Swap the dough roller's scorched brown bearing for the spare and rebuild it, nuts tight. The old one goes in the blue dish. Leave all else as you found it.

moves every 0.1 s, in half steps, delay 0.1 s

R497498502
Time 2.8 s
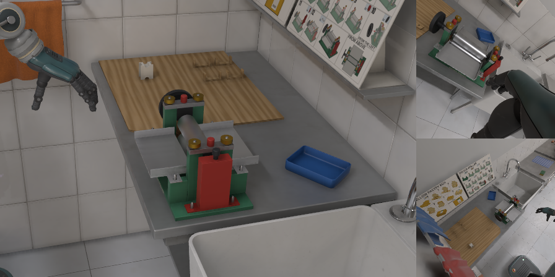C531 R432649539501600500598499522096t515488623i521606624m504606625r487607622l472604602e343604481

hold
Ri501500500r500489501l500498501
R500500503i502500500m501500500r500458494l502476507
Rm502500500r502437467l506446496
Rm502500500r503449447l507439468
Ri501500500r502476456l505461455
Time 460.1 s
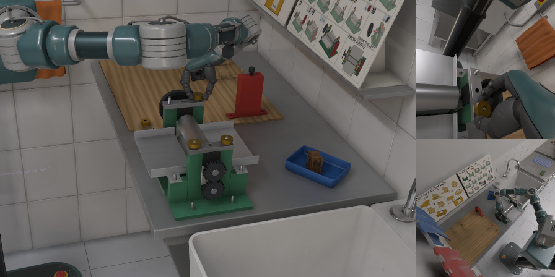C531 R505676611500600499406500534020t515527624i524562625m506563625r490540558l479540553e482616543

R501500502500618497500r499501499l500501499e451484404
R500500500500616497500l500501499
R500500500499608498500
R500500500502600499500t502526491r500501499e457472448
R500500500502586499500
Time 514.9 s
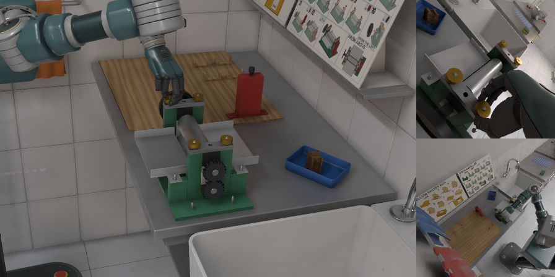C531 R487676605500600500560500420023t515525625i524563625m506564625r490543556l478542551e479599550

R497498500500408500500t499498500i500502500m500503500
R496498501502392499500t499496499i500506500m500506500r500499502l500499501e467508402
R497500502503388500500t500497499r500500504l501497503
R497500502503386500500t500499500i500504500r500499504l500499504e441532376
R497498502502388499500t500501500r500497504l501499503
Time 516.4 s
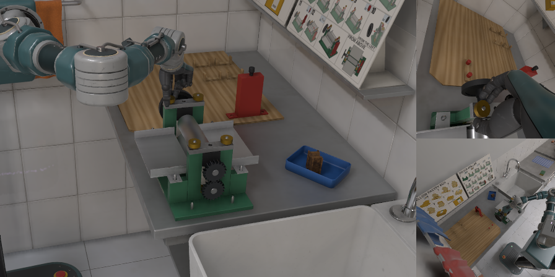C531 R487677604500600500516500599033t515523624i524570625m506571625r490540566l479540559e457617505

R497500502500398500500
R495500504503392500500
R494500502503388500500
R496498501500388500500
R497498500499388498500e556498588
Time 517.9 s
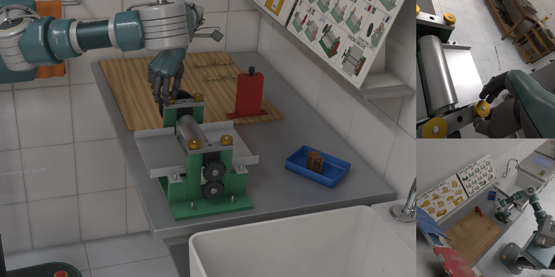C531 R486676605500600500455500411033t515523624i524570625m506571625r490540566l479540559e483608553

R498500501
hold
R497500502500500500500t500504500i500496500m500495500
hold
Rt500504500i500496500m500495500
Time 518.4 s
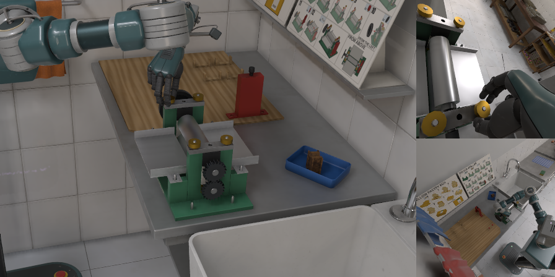C531 R487676605500600500460500408031t515523624i524570625m506570625r490540566l479540559e483608553

Rt500499500i500496500m500495500
Ri500496500m500495500
Ri500496500m501500500
Rt501514497i499495498m500494497r500501499l500500499
Rt503529491i498489496m500488494r500500497l500500497
Rt503531489i498487495m499486493
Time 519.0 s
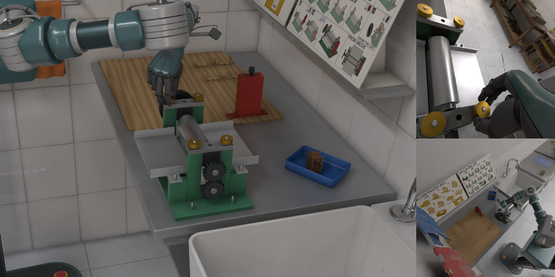C531 R486676605500600500460500408024t515525624i524564625m506564625r490540566l479540559e483608553

Rt502526491i498488496m499487494r500500497
R497498500500514500500i498487495m499486494r500500497l501501498
R497498500500540500500i498487496l501501498e499502493
R498500501500572500500m500487495r500500497l501501498
R498498501499598498500r500501497l500500498e495510468
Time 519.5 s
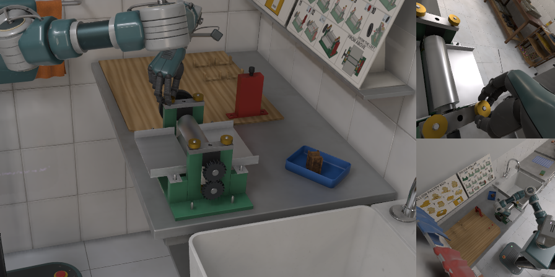C531 R487676605500600500450500414020t514528624i524563625m505563625r490540561l479540555e483608553

R497500502500612500500t504525491l500500498
R497500502500618500500t505529489i497485495m500485493r500501497l500500498e484508437
R497500502500618500500t506532487i496483494m500483492l500501498
R497500502500618500500t506535484i496482492m500482491r500501498e468508413
R498500501500620500500r500501499l500501499
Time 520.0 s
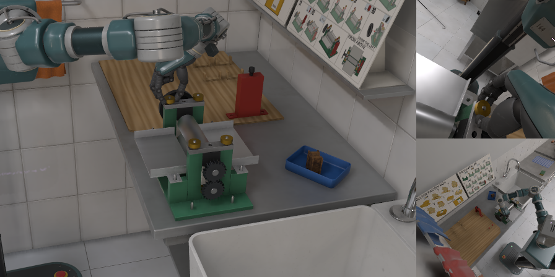C531 R487677605500600499400500492019t514529624i524563625m505563625r490541557l479541552e480611540

R498498501500620500500r500502499e451506404
R498498501499618498500t504535485i497481493
R498500501499618498500e438498414
R498500501500612497500
R498500501502602499500
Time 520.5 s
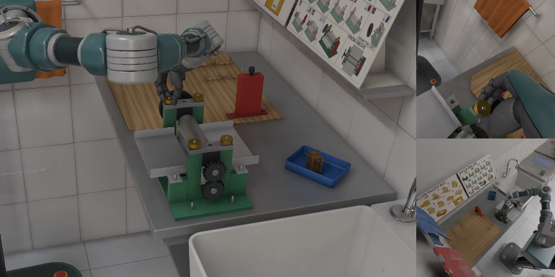C531 R487677605499600499444500583019t515529624i524564625m506563625r490543556l478542551e467612517

R498500501502594499500e453492456
R500500503500586500500t504529488i497484494m500485493
R497498502500578500500t504526490i497485495m500486494e473492478
R497500502500572500500t503525491i497486495m500487495e482514481
R498500501498572501500t504525491e493530485
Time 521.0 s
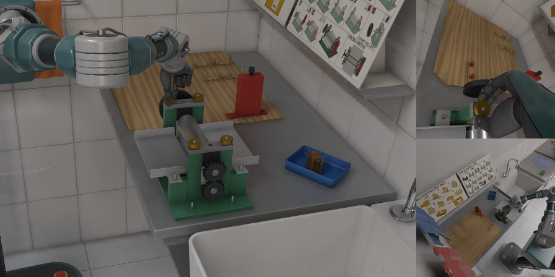C531 R487677605500600500521500598020t514528624i525563625m506563625r490543556l478542551e457609506

R498500501497576500500i497487496e505536494
R500500500499578498500t507529489i497485495m499485493r499500500e515536506
R500500500499584498500t508531488i496484494m499484493e529520521
R500500500498592501500t508534485i496482493m498483492
R498500501498600501500t509535485m498482492
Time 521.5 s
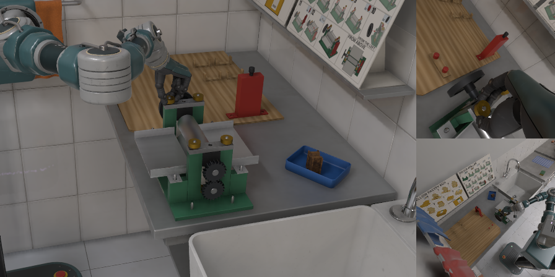C531 R487677605500600500577500564020t512528624i525563625m507563625r490543556l478542551e459616507

R498500501497608500500t509536484
R500500500497616500500t510536484i497481492e572466616
R500500500497620500500
R498500501497622500500e550468623
R497500500496622501500e530442616
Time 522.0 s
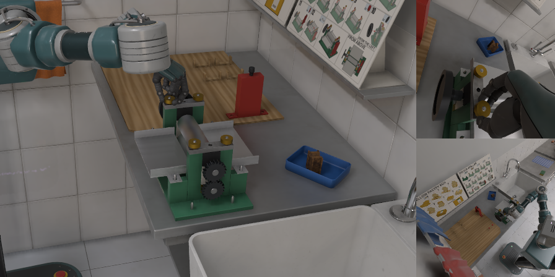C531 R487677605500600501597500474018t511528624i524562624m505561625r490543556l478542551e476610531

R497498500496610501500t513537483i497483493m501484492e510430601
R497498500497570500500
R497498500500530500500
Rt518536484m498482491
hold
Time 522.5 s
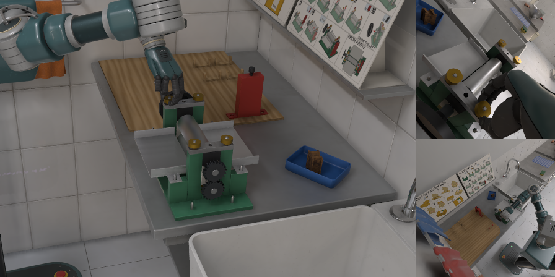C531 R487677605501600500555499417018t507529623i524561624m508563625r490543556l478542551e480600551

Rt514527491i498488496m499487494
Rt504508498i499496499m501496499
Rt499500500i500501500m501501500
Rt499499500m501502500
Rt500499500i500502500m501502500
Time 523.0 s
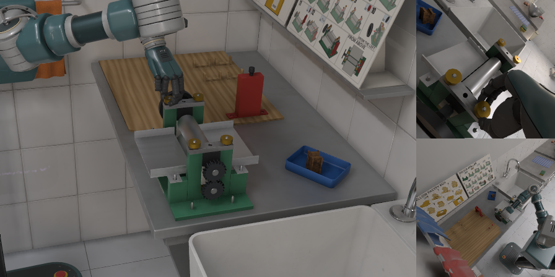C531 R487677605501600500555500416020t507527623i524562624m507563625r490543556l478542551e480600551

Rt501499500i500503500m501502500
Rt503494500i500507500m500506500r500499502l500499501
Rt507492500i500509500m499508500r500499504l501498503
Rt507494501i500507501l501497504
Rt505498501r500499506l501499505
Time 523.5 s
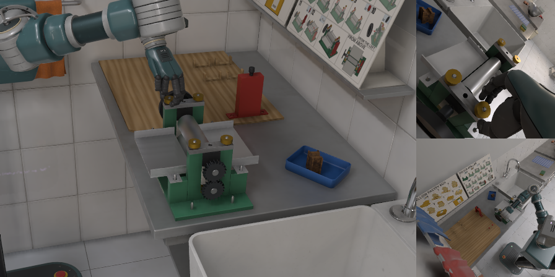C531 R487677605500600500554500416033t509521623i524569624m508570625r490542558l478541552e480600551

Rt503501501
Rr500499505l500500503
R496494501
R496478501l500500502e492482496
R496464505500496500500r500500501e483460501
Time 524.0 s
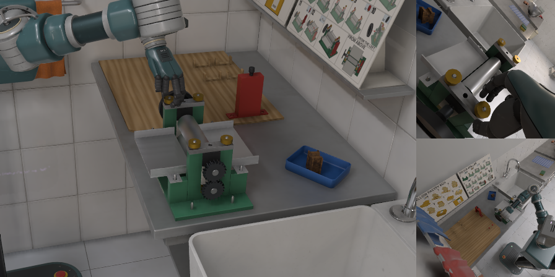C531 R487676605500600500554500416038t515520625i524573625m507573625r490540565l478539558e480600551

R499456521500478500500e479450506
R499460541500456500500e485462509
R499476561500432500500e493480511
R501496573500416500500
R500508578500408500500
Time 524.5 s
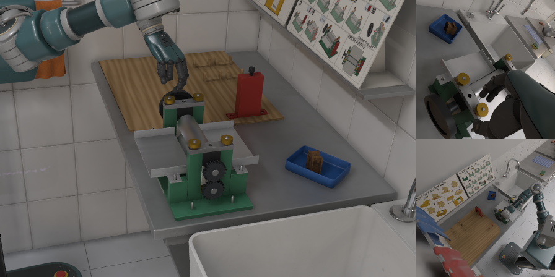C531 R487668612500600500576500434038t515520625i524573625m507573625r490540566l478540559e476590553

R500520578502408499500
R499536577502412499500
R499558574502418499500
R500582568502424499500
R499598561503430500500
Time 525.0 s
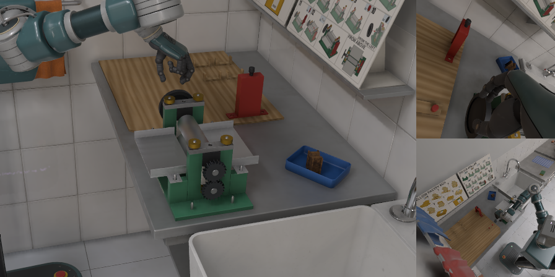C531 R488675631501600499600499507038t515520625i524573625m507573625r490540566l478540559e479597554

R499602551503440500500e521562514
R499592541503452500500
R498570530502466499500
R498548520502478499500
R497524510
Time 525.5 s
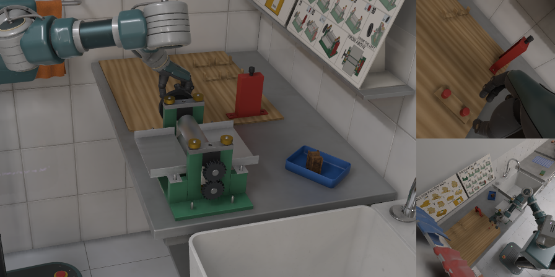C531 R489697644501600499585500553038t515520625i524573625m507573625r490540566l478540559e484611559

hold
hold
R498502501
R498512501
R498526501
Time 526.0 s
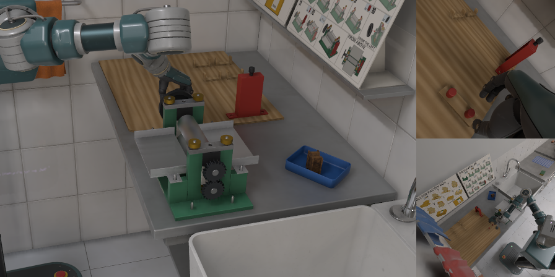C531 R489701645501600500583499556038t515520625i524573625m507573625r490540566l478540559e485613559

R496538501501500502500
R496542501e505528506
R497538500e503524508
R498532501e503518508
R498520501e502514503
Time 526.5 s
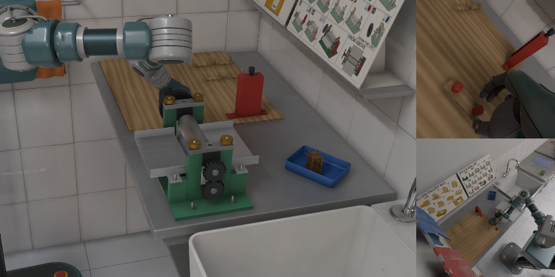C531 R489710645501600500583499556038t515520625i524573625m507573625r490540566l478540559e486619561

Re500510500
hold
hold
hold
hold
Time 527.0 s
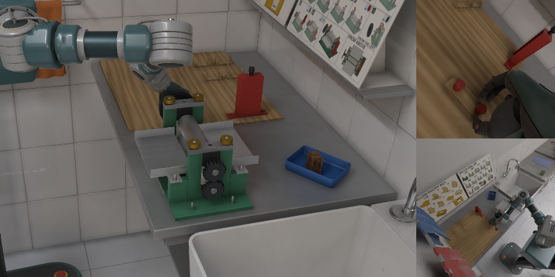C531 R489712645501600501583499556038t515520625i524573625m507573625r490540566l478540559e486621561

Rt500506500i499495500m499495500
hold
R496498501t500506500i500495500m500495500
Rt500505500i500495500m500495500
Rt500505500i500495500m500495500
Rt500505500i500495500m500495500
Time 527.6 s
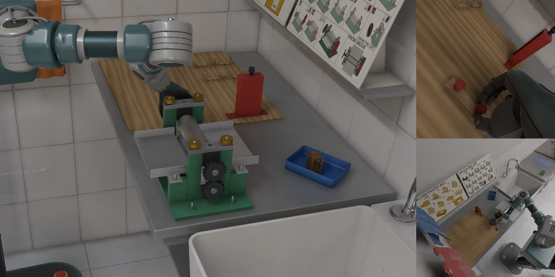C531 R489712645501600501583499556023t515528625i524566625m506566625r490540566l478540559e486621561

Rt500505500i500495500m500495500
Rt500505500i500495500m500495500
Rt500503500i500495500m500495500
Rt500500499i500494500m500495500
Ri500499500m500495500
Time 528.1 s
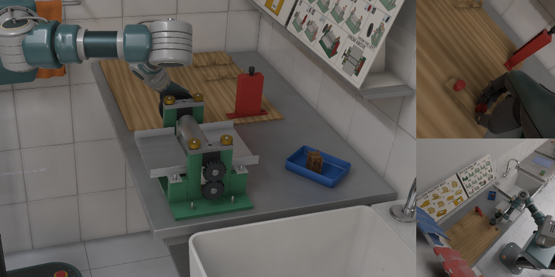C531 R489712645501600501583499556012t515532625i524559626m506559626r490540566l478540559e486621561

Rt501508498i499497499m500498499
Rt502518495i499494497m500496497r500500498l501500498
Rt502524492i498491496m500494495r500500497
R498492501t501518495i498491497m499494497l501500497
R498480501i498491497m499493497r500500497
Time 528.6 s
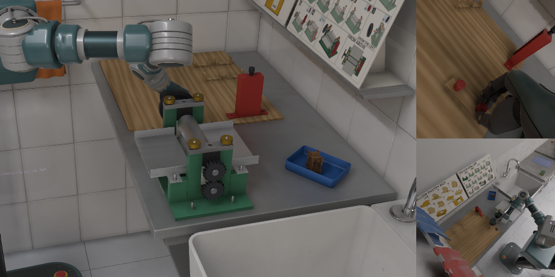C531 R489712645501600501583499556009t515534624i524559626m507558625r490540564l479540558e486621561

R498468501t502517495r500500497l501500498
R498464501t502519493i498489496m500491496l500500498
R498472501i498488496r500500497l500500498e498476494
Rt502520493l500500498e498484501
Ri497488495r500501497l500501498
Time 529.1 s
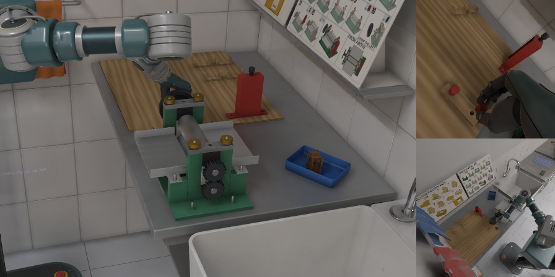C531 R489705645501600501583499556008t515535624i525559626m506558625r490540560l479540554e486617560

Rt503520492m499490495l500501498
R497498500i497488495r500501498l500501498
R498488497500498500500t503521492r500501498
R500468490499496498500i497487495l500501499
R504442482499492498500t503522492r500501499
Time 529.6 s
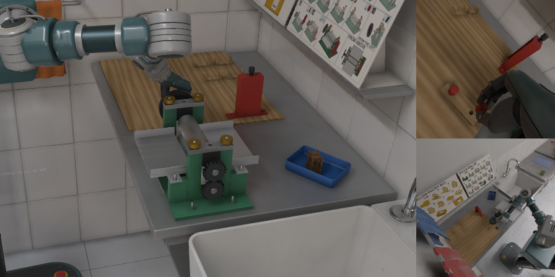C531 R489704644501600501582499557008t515535624i524559626m505558625r490541557l478541551e485615559

R505416471500488500500r500502499e476438440
R508400461500484500500e465428426
R510394454500482500500e455430416
R512396450500480500500e452456406
R512398447500478500500e450480400
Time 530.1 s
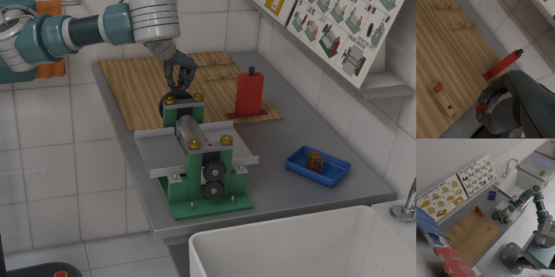C531 R492681635501600501575499567008t515535624i523559626m505557625r490543556l478542551e478601544

R517418437500472500500
R520452421500466500500
R523480409500462500500e446552395
R525494402500460500500e447570402
R527498401497460500500e447568415
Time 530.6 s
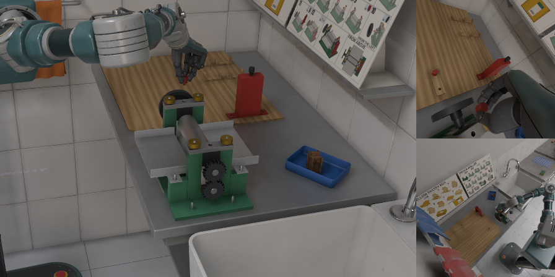C531 R497666615501600501554499584008t515535624i523559626m505557625r490543556l478542551e465603517

R525500402497458500500t502521492i498486495e450556435
R524500403499458498500
R524502403500458500500
R524502400500458500500
R525502402499458498500
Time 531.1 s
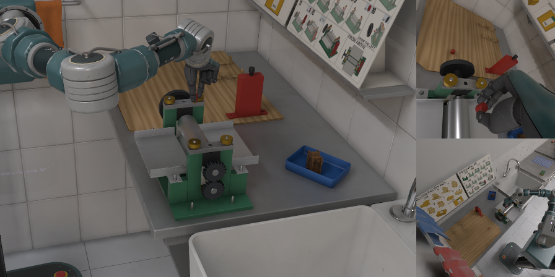C531 R504667589500600501521499598008t515535624i524559626m505557625r490543556l478542551e452617501

R525500402499460498500
R525500402497460500500
R525500402497458500500e501496502
R525502402497458500500
R522506417499466498500
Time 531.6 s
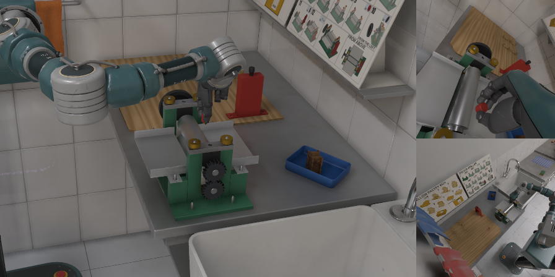C531 R511667563501600501485499599008t515535624i524559626m505557625r490543556l478542551e448621497

R514516443497476500500
R506516472497486500500
R501508492
hold
hold
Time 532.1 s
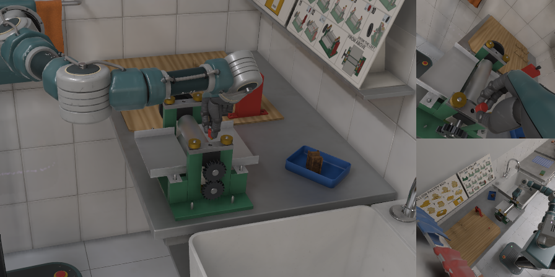C531 R514670552501600501470499595008t515535624i524559626m505557625r490543556l478542551e449621498

R496512501
R494524502497500500500
R494528502
R497520502
R497510502
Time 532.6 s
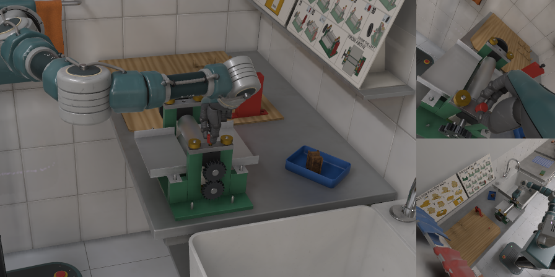C531 R513674552501600500470501595008t515535624i524559626m505557625r490543556l478542551e450622498

hold
hold
Rt502521492i497485494
R497500502
R497504502
R498508501
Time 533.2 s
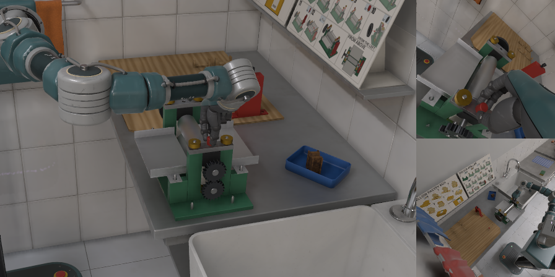C531 R513676552501600500470501595008t515535624i524559626m505557625r490543556l478542551e450622498

R497506500
hold
R497506500
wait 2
R497508500
R497512500
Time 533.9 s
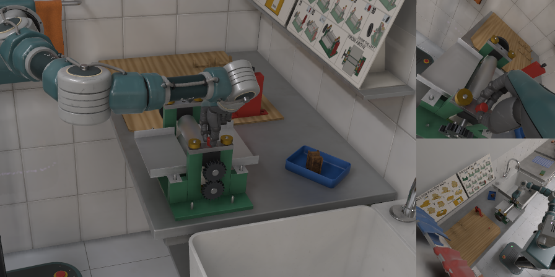C531 R513676552501600500470500595008t514535624i524558625m505557625r490543556l478542551e450622498

R497516500
R497518500
R497520500
R497520500
Rt503523491i498489496
hold
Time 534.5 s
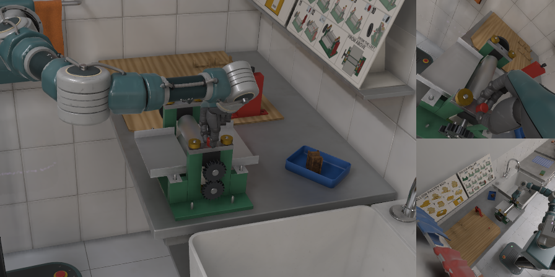C531 R513677552502600500470500595008t514534624i524558625m505557624r490543556l478542551e450623498

R497512500
R497504500
R497498500
R498492501
R497490502
hold
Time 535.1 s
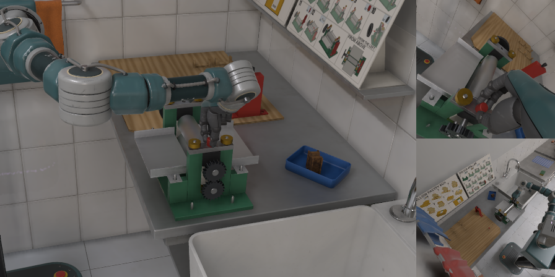C531 R513676552500600500470500595008t515535624i524559626m505557625r490543556l478542551e450623498

hold
Rt501511497i498494498m500495498
Rt500500499i500499500m500499500
Rt500499500i500501500m500501500
Rt500499500i500502500m500502500
Rt500499500i500502500m500503500
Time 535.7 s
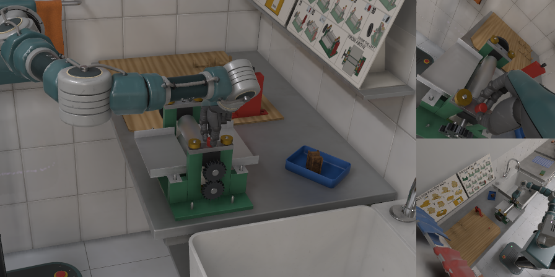C531 R513675552501600500470500595011t514533624i525560626m505558625r490543556l478542551e450623498

R497500500t500498500i500503500m500503500
Rt501492500i500508500m500508500r500498504l501498502
Rt501488500i500512499m501512500l501497503
Rt501491500m501511500r500498507l500499504
Rt500495500i499505500l500499503
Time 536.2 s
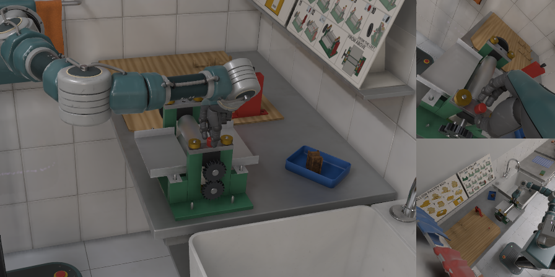C531 R513675552501600500470501595027t515525624i524568626m505567625r490542559l479540553e450622498

hold
Rr500500502l500500502
Rr500500502l500500502
hold
R497486502r500500502l501500502
R497468502
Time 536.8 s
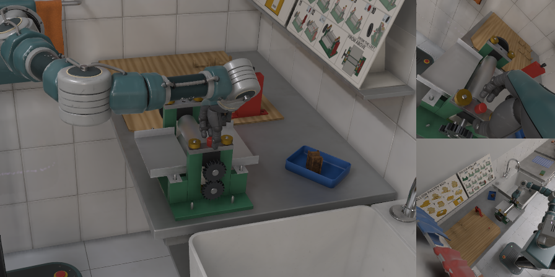C531 R513675552501600500470501595038t515520624i523573626m506573625r490541565l478539557e450622498

R492456522500506500500l500500502
R481458558500516500500l500500501e497488500
R470470595500524500500e497488500
R464486617500530500500e502488503
R461496626500534500500
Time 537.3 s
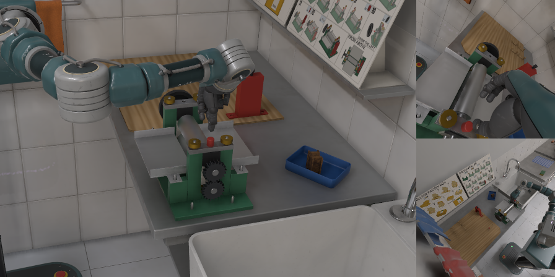C531 R511667563501600500479501598038t515520624i523573626m506573625r490541566l479539559e449620498

R461500629500534500500
R459500630502534499500
R461500632502534499500e538468536
R459502630502534499500e545458548
R461508629502534499500e551450562
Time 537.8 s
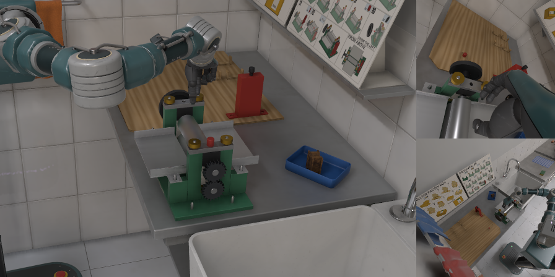C531 R502667595501600499509501600038t515520624i523573626m506573625r490541566l479539559e456615504

R461512629502534499500e555444581
R461516629502534499500e557438600
R462530623502532499500e557448613
R466554613502530499500e556472618
R469576603503526500500
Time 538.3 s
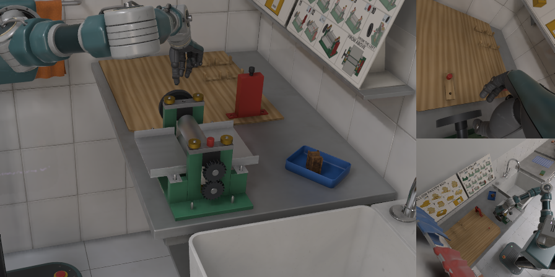C531 R493670628501600499537501593038t515520624i523573626m506573625r490541566l479539559e471600527

R471590593503524500500
R475594588502524499500
R475592585500524497500
R478580573502520499500e529568596
R482560555502514499500e517550568
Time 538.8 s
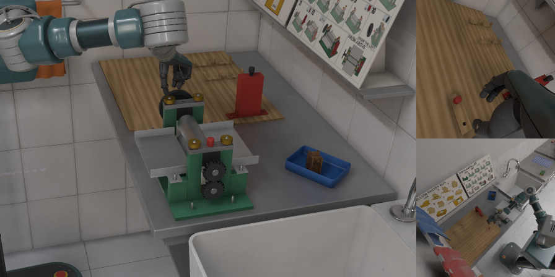C531 R486692651501600499557500582038t515520624i523573626m506573625r490541566l479539559e484609556

R489536531502508499500
R494516515
hold
hold
hold
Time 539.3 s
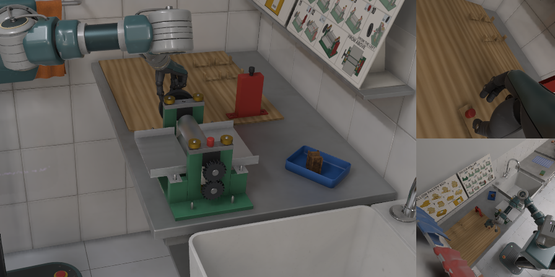C531 R484701659501600500562499578038t515520624i523573626m506573625r490541566l479539559e486616566

hold
hold
R497500500
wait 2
R498500501
hold
R498502501
R498512501
R498526501
R497538500
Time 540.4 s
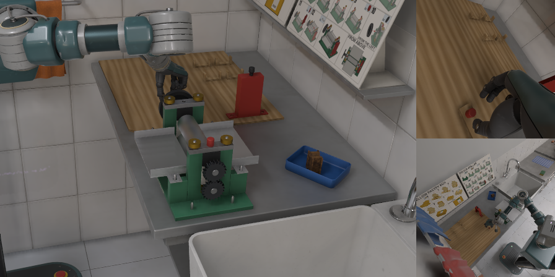C531 R485702659501600500562499579038t515520624i523573626m506573625r490541566l479539559e486617566

R496542501499502498500
R497538502e503522510
R497532502
R498518501
hold
